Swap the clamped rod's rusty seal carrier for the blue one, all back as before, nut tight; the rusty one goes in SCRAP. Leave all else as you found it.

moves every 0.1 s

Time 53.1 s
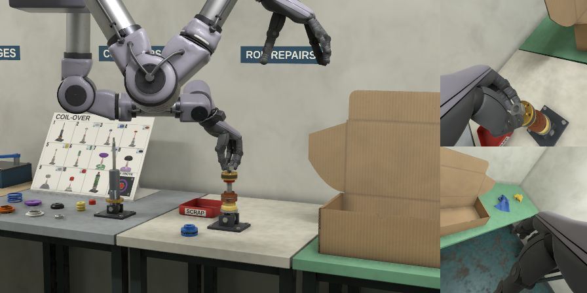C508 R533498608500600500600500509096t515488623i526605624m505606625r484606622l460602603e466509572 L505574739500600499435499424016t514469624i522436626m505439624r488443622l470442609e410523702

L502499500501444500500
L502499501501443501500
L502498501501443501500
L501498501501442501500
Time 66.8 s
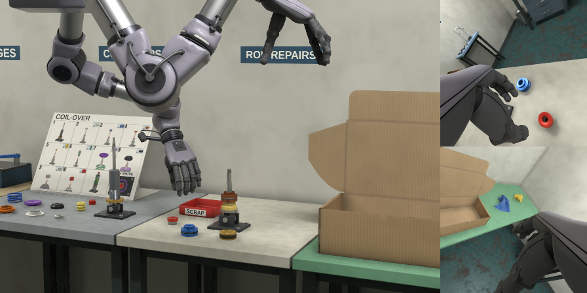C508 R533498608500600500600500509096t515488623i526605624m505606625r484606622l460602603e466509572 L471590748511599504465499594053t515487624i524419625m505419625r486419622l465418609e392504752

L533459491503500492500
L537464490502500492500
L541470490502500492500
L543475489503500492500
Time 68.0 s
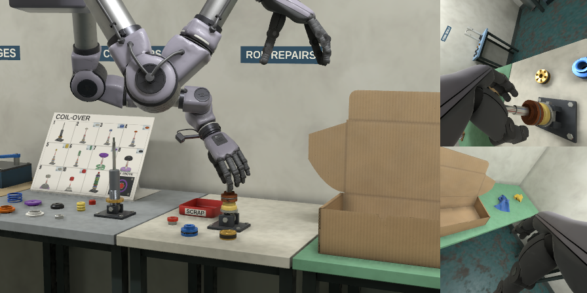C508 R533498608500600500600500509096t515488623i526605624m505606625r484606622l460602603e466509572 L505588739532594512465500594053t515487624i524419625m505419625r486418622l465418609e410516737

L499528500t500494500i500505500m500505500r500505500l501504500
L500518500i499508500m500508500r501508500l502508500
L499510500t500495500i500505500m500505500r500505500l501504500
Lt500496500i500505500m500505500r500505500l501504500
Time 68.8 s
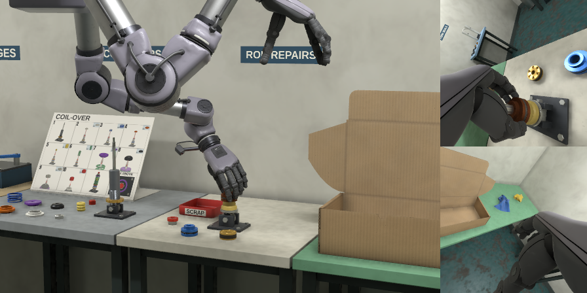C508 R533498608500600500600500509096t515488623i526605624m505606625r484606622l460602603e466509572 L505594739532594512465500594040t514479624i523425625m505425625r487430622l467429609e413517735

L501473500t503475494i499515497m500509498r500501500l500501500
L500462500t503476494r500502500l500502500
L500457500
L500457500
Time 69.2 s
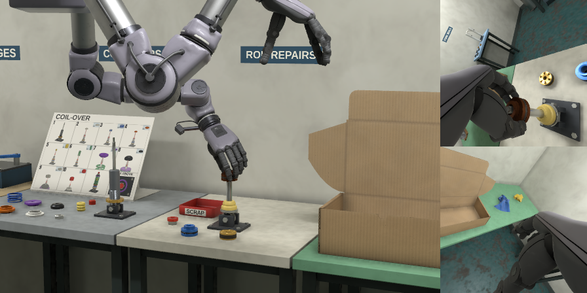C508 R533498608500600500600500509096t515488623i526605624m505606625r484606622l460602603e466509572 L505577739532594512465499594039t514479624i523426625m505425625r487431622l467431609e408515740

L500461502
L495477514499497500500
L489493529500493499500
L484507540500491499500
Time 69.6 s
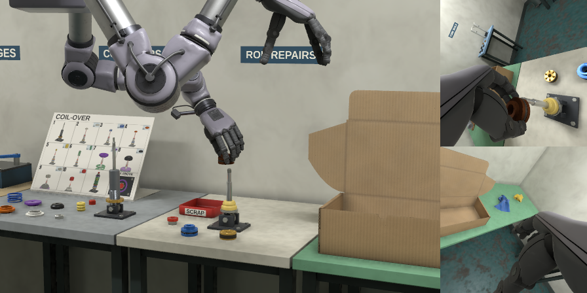C508 R533498608500600500600500509096t515488623i526605624m505606625r484606622l460602603e466509572 L502570748531594514459500591039t514479624i523425625m505425625r487432622l467431609e402508750

L482515544500490500500
L482520547500489500500
L482524546500489500500
L483529544500489500500
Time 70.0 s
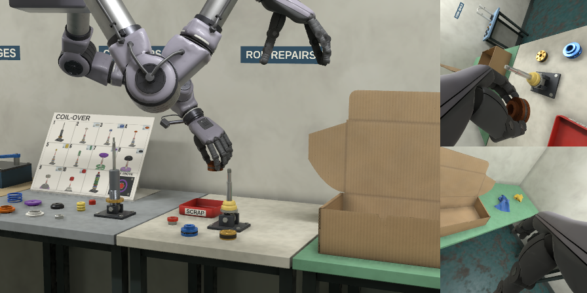C508 R533498608500600500600500509096t515488623i526605624m505606625r484606622l460602603e466509572 L494579768528594519445500584039t514479624i523426625m505425625r487432622l467431609e399500760

L485533540500489500500
L487538535500489500500
L488541529501490500500
L492539519501491500500
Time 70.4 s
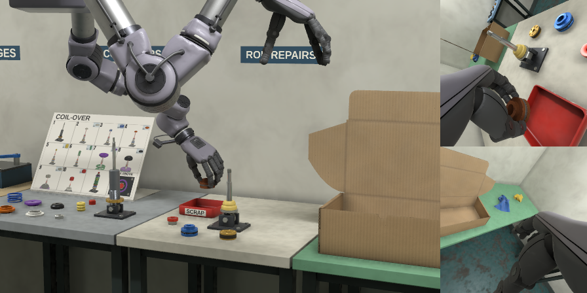C508 R533498608500600500600500509096t515488623i526605624m505606625r484606622l460602603e466509572 L489596782525594523433500574039t514479624i523426625m505425625r487432622l467431609e404502758

L497533509500493500500
L499520502
L500507500
hold
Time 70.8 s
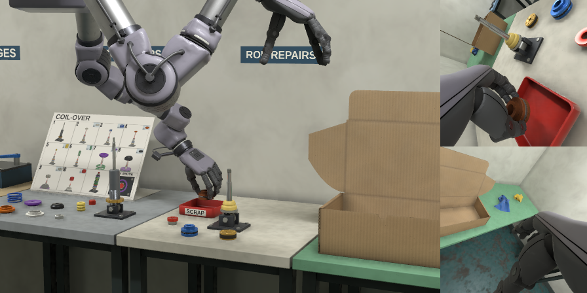C508 R533498608500600500600500509096t515488623i526605624m505606625r484606622l460602603e466509572 L488603784524594524429501571039t514479624i523426625m505425625r487432622l467431609e410506755

hold
L498507500
L496515501
L497519501
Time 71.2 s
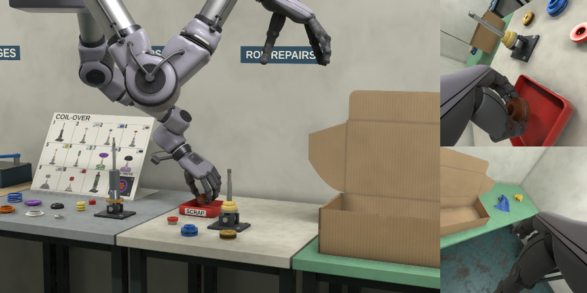C508 R533498608500600500600500509096t515488623i526605624m505606625r484606622l460602603e466509572 L487607784524594524429500571039t514479624i523426625m505425625r487432622l467431609e413507754

L499518501t502482496i499512498m500507498
L500514500t501494499i500504499m500502499
L500511500t500501500i500499500m500499500
L500506500r500499500l500499500
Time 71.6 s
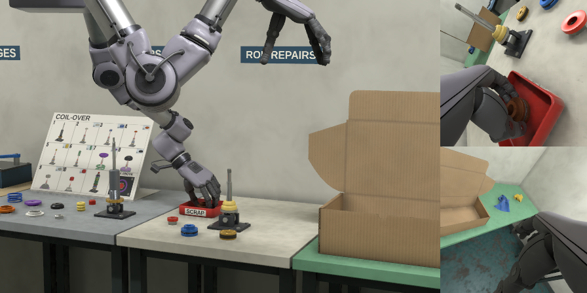C508 R533498608500600500600500509096t515488623i526605624m505606625r484606622l460602603e466509572 L487613784525594524429501571042t514481624i523424625m505424625r487432622l467431609e422508752

Li500499500m500499500r500498500l500498500
Lt500501500i500499500m500499500
Lt500502500i500497500m500497500r500496500l499496500
Lt500506500i500495500m500495500r499493500l499493500
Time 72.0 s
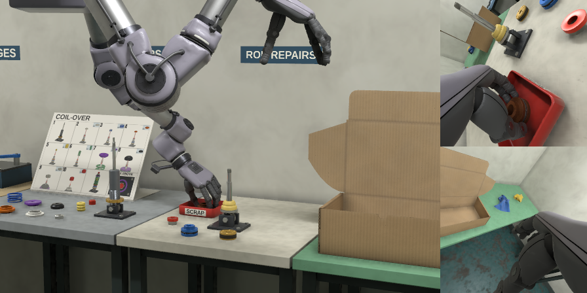C508 R533498608500600500600500509096t515488623i526605624m505606625r484606622l460602603e466509572 L487613784524594524429500571046t514482624i523422626m505421625r487428622l467428610e423508751

Li500497500m500497500r499491500l498491500
Lt501503500i500499500m500499500
L500490501m500501500
L500478500t501501500r500498500l500498500
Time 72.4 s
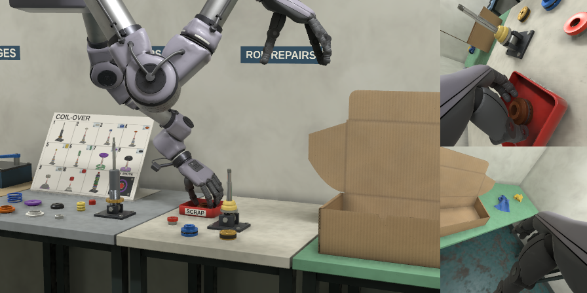C508 R533498608500600500600500509096t515488623i526605624m505606625r484606622l460602603e466509572 L487610784524594524429500571052t515486624i524420626m505419625r486421622l465420610e420508752

L498474492501501500500t500502500i500499500m500499500r500497500l499498500
L498476481500502500500
L496481466499503500500
L494486456499504500500i500499500
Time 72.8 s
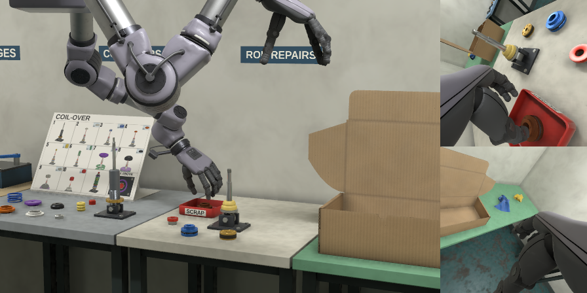C508 R533498608500600500600500509096t515488623i526605624m505606625r484606622l460602603e466509572 L486601774524594523432500573055t515488624i524419626m505418625r486418622l465418610e403506753

L493492448499505500500
L493495448500505500500
L493496447500505501500
L493498448499505501500
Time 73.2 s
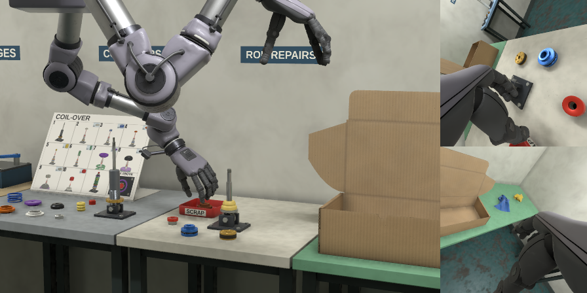C508 R533498608500600500600500509096t515488623i526605624m505606625r484606622l460602603e466509572 L482598751525595521437499578055t515488624i524418626m505418625r486418622l465418610e392509743

L494500449499505500500
L493502449499505500500
L493505449499505501500
L494508451499505501500
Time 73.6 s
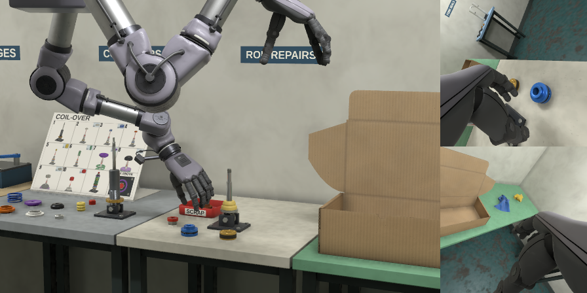C508 R533498608500600500600500509096t515488623i526605624m505606625r484606622l460602603e466509572 L479600729526595518443500582055t515488624i524418626m505418625r486418622l465418610e386514727

L495512462499504500500
L497515477500502500500
L499512490500501500500
L500505496
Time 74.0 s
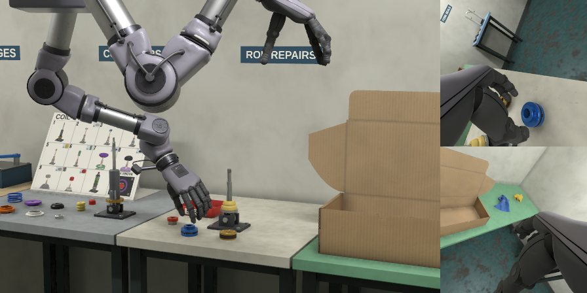C508 R533498608500600500600500509096t515488623i526605624m505606625r484606622l460602603e466509572 L478605720526595517446500584055t515488624i524418626m505418625r486418622l465418610e387517717

hold
hold
L499512502
L499523504t500498500i500502500m500502500r500502500l500501500
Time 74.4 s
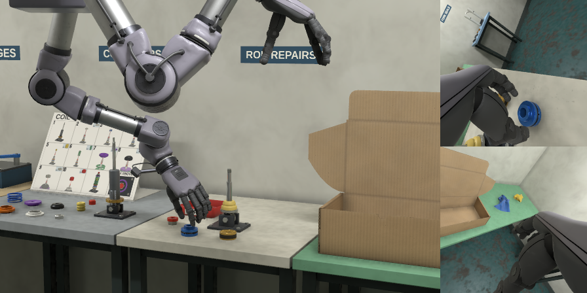C508 R533498608500600500600500509096t515488623i526605624m505606625r484606622l460602603e466509572 L477608720526595517446500584055t515488624i524418626m505418625r486418622l465418610e388517717

L500523503t500494500i500505500m500505500r500505500l501504500
L500517501t500491500i499508500m500509500r501509500l502507500
L499509500t500495500i500505500m500505500r500505500l502509500
L500503500t500496500i499505500m500505500r500505500l501504500
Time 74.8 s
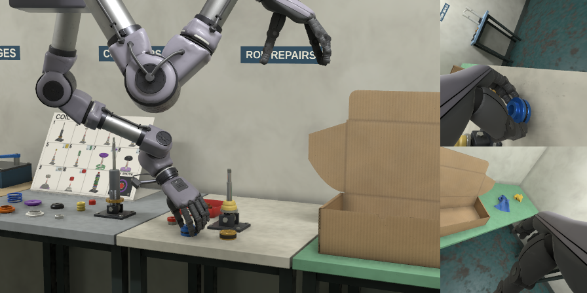C508 R533498608500600500600500509096t515488623i526605624m505606625r484606622l460602603e466509572 L477614721526595517446500584043t515482624i523425626m505425626r487425622l466426610e392519717

Lt500497499i500502499m500501499r500505500l501504500
Lt501486498i499507499m500504499l501503500
L500498500t502476494i499511497m500506498
L500486500500501501500t502475494i499513498
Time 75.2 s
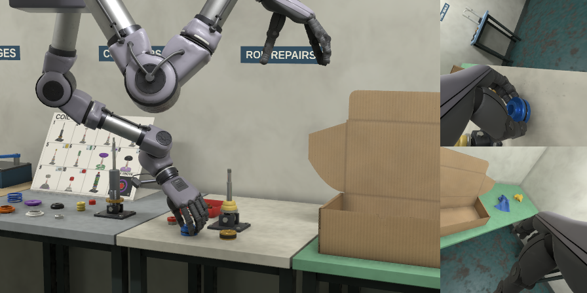C508 R533498608500600500600500509096t515488623i526605624m505606625r484606622l460602603e466509572 L477614721526595517446500584039t515479624i523425625m505425625r487430622l467430610e392519717

L501473501500502501500t502475494i499515497m500509498r500501500
L504461504500504500500m500510498r500502500l500502500
L508453506500505500500t503477494
L513452509500505500500
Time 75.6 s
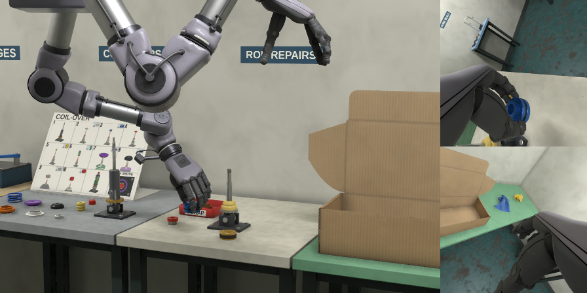C508 R533498608500600500600500509096t515488623i526605624m505606625r484606622l460602603e466509572 L480596723526595516451499587039t514479624i523425625m505425626r487432622l467431610e386516721

L517455511499505500500
L522457515500505500500
L526459517500505500500
L528464519499505500500
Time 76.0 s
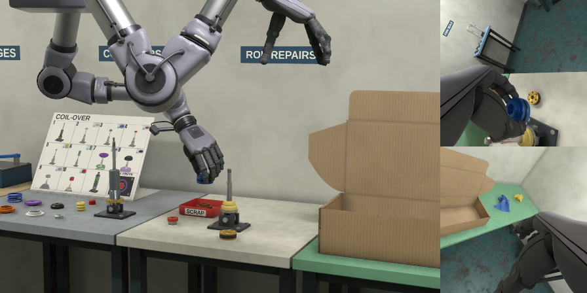C508 R533498608500600500600500509096t515488623i526605624m505606625r484606622l460602603e466509572 L489578729527595513458500591039t514479624i523425625m505425626r487432622l467431610e390514733

L531468521499505500500
L533474523500505499500
L532482522500505499500
L523496516500503500500
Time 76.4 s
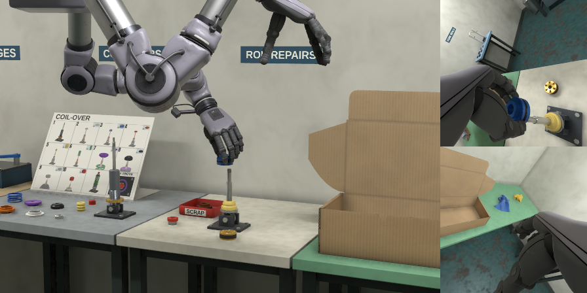C508 R533498608500600500600500509096t515488623i526605624m505606625r484606622l460602603e466509572 L503568738529595511465500594039t514479624i523425625m505425626r487432622l467431610e403511745

L513507508500502500500
L504509502
Lt504476494m500510497
hold
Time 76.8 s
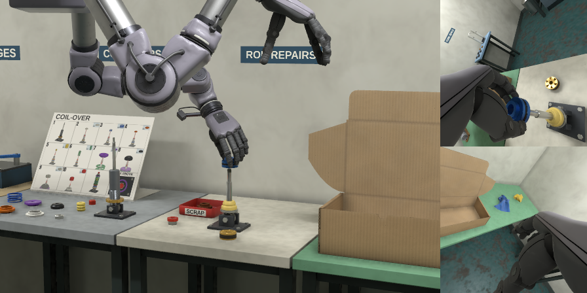C508 R533498608500600500600500509096t515488623i526605624m505606625r484606622l460602603e466509572 L505571739529595510466500594039t515479624i523425625m505425626r487432622l467431610e407512744

hold
hold
L500501500
L499502501
L499504501
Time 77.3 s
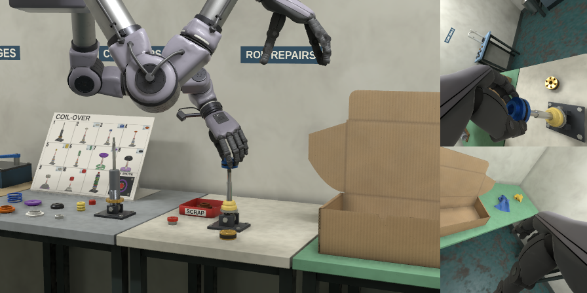C508 R533498608500600500600500509096t515488623i526605624m505606625r484606622l460602603e466509572 L505571739529595510466500594039t515479624i523425625m505425625r487432622l467431610e407512744

L499505501
L500505500
L501505500
L501505500
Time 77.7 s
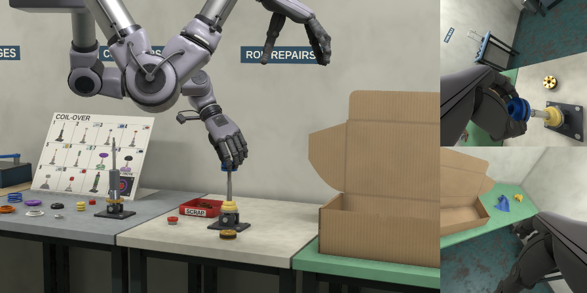C508 R533498608500600500600500509096t515488623i526605624m505606625r484606622l460602603e466509572 L505573739529595510466500594039t515479624i523425625m505425625r487432622l467431610e408513743

L500505500
L500505500
L500505500
L500505500
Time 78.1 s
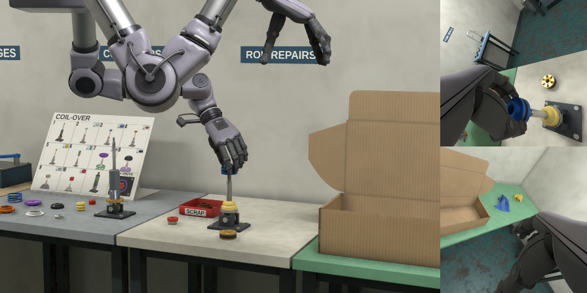C508 R533498608500600500600500509096t515488623i526605624m505606625r484606622l460602603e466509572 L505576739529595510466500594039t515479624i523425625m505425625r487432622l467431610e408513742

L500505500
L500505500
L500505500
L500505500
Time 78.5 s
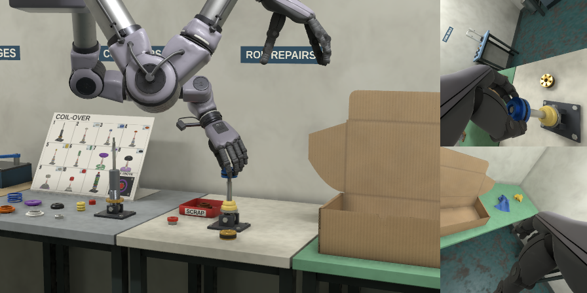C508 R533498608500600500600500509096t515488623i526605624m505606625r484606622l460602603e466509572 L505578739529595510466500594039t515479624i523425625m505425625r487432622l467431610e409514741

L500505500
L500505500
L500505500
L500505500
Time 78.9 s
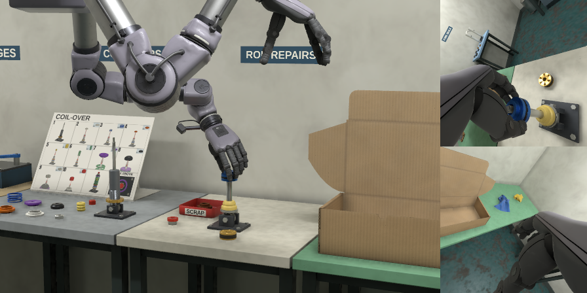C508 R533498608500600500600500509096t515488623i526605624m505606625r484606622l460602603e466509572 L505580739529595510466500594039t515479624i523425625m505425625r487432622l467431610e409515740

L500505500
L500506500
L500505500
hold
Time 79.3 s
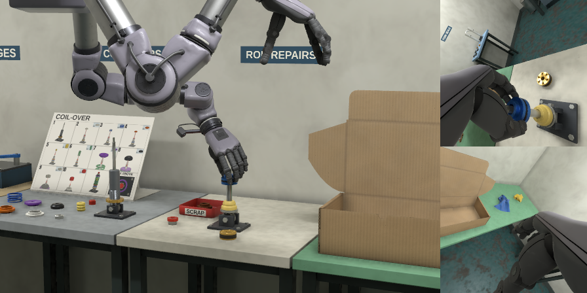C508 R533498608500600500600500509096t515488623i526605624m505606625r484606622l460602603e466509572 L505583739529595510466500594039t515479624i523425625m505425625r487432622l467431610e410515739

hold
L500500500
hold
L500501500
L500509500
L500517500
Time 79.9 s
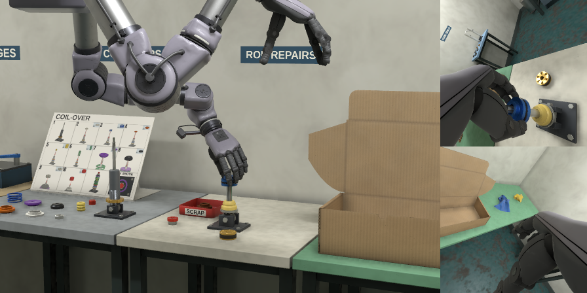C508 R533498608500600500600500509096t515488623i526605624m505606625r484606622l460602603e466509572 L505585739529595511466500594039t515479624i523425625m505425625r487432622l467431610e411515738

L500521499
L500521500t501482496i499511498m500507498
L500518500t500494499i500504499m500502499
L500512500t500501500i500499500m500499500
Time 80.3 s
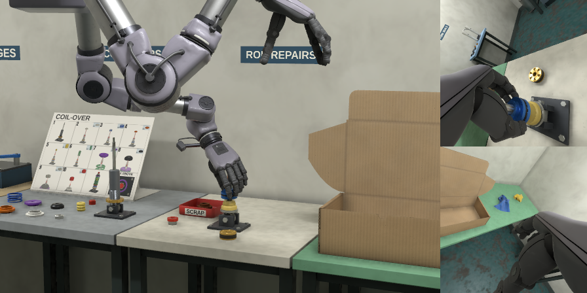C508 R533498608500600500600500509096t515488623i526605624m505606625r484606622l460602603e466509572 L505593739529595510466500594040t515480624i523425625m505425625r487432622l467431610e414517735

L500506500r500499500l500499500
Lt501500500i500499500m500499500r500498500l500498500
L500501500t501500500i500499500m500499500
Lt500502500i500497500m500497500r500496500l499496500
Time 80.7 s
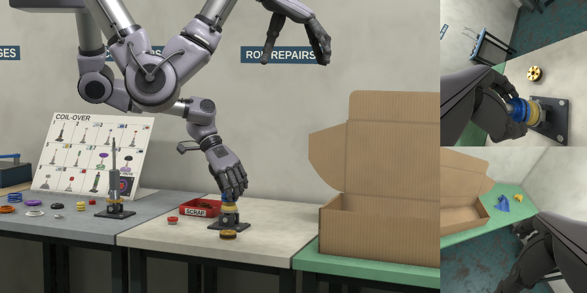C508 R533498608500600500600500509096t515488623i526605624m505606625r484606622l460602603e466509572 L505595739529595510466500594043t515482624i523423625m505423625r487430622l467430610e415517735

Lt500508500i501494500m500494500r499492500l498492500
Lt500507500i500495500m500495500r499490500l498490500
L500492500t500504500i500498500m500498500r499492500l498492500
L500479500i500501500
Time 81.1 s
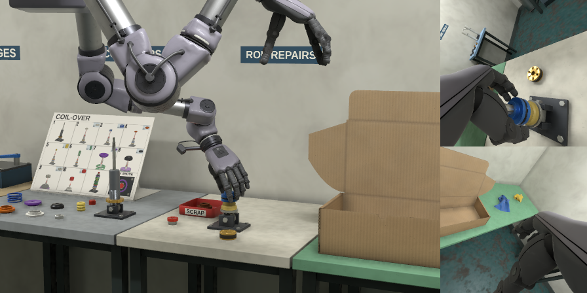C508 R533498608500600500600500509096t515488623i526605624m505606625r484606622l460602603e466509572 L505594739529595510466500594055t515488624i524418625m505418625r486421622l465420610e415517735

L499468501m500501500
L500461500
L500460500t500495500i500503500m500504500r500504500l500502500
L499463500500500501500i500505500m500505500r500505500l501503500
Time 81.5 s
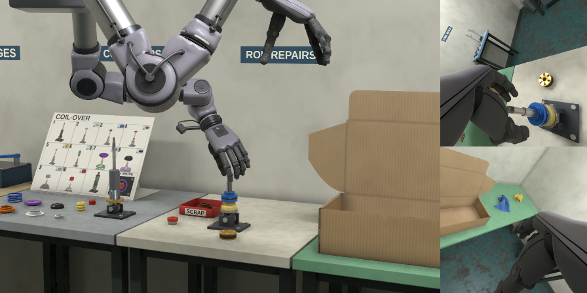C508 R533498608500600500600500509096t515488623i526605624m505606625r484606622l460602603e466509572 L505578739529595511466500594052t515487624i524420625m505420625r486420622l465419610e409514741

L490473503499500502500t500495500m500505500r500505500l501503500
L476487507498500504500i500501500m500501500l501504500
L462502510497500506500t500489498i500505499m500503499
L456513511497500507500t500499500i500502500m500501500l500501500
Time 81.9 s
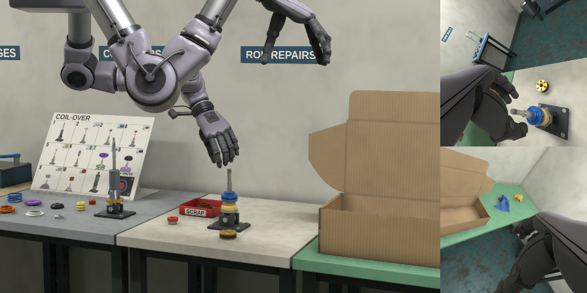C508 R533498608500600500600500509096t515488623i526605624m505606625r484606622l460602603e466509572 L495572742524597509466500594042t515481624i523424625m505424625r487425622l466424610e400507750

L455521511497500507500t500494499i500504499m500503499l500501500
L456527511497500507500t500504501i500499501m500500501
L460531511497500507500i500499500
L465536510497500508500
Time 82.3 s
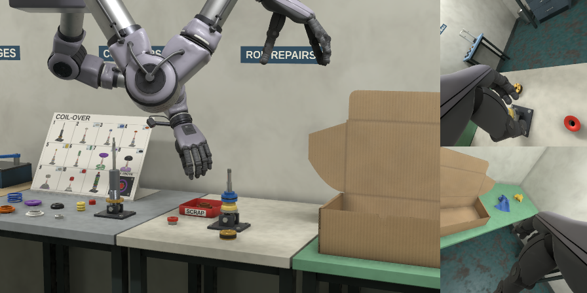C508 R533498608500600500600500509096t515488623i526605624m505606625r484606622l460602603e466509572 L476582747514599505466500594039t515479624i523426625m505425626r487425622l466424610e392501755

L470541509497500508500
L477546506497500508500m500500499
L485543504498500506500
L493537501499500505500
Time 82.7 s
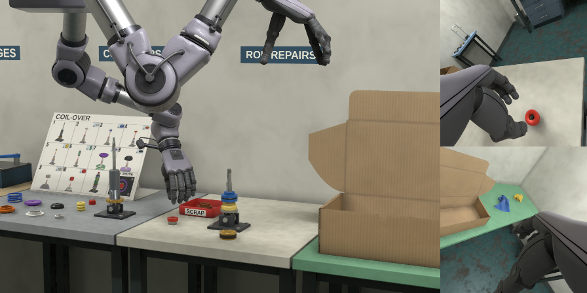C508 R533498608500600500600500509096t515488623i526605624m505606625r484606622l460602603e466509572 L465601750503600500465501594041t515481624i523425625m505425625r487425622l466425610e397508749

L497524501500500503500
L500511500
hold
hold
